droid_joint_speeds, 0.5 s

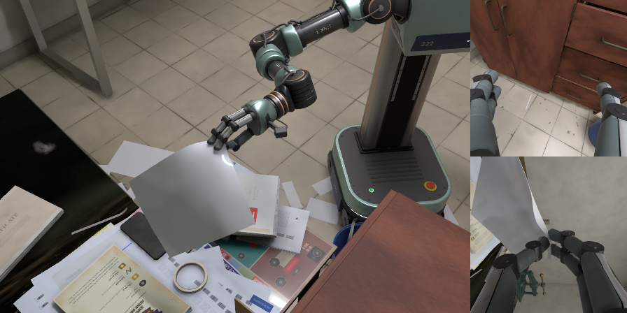R joints 17 70 102 -2 -71 65, 563 -699 1026, 56 -82 -10, 6 -8 100, 0, tips 0 -7 147, 12 7 147, -12 6 148. L joints 8 23 103 48 -54 70, 627 252 716, 77 -40 -50, -42 -91 8, 126, tips 0 75 145, 12 -74 147, -12 -74 147. Torso joints 491. Camera 1252 -683 1760, -66 2 -75, 6 100 -3

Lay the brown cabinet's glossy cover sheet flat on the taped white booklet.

[-0.11, -0.11, 0.13, -0.38, -0.70, 0.16, 1.00, 0.000, 0.000, 0.000, 0.000, 0.000, 0.000, 0.000, 0.000, 0.000, 0.00, 0.00, 0.00, 0.00, 0.00, 0.00, 0.00, 0.000, 0.000, 0.000, 0.000, 0.000, 0.000, 0.000, 0.000, 0.000, 0.000]
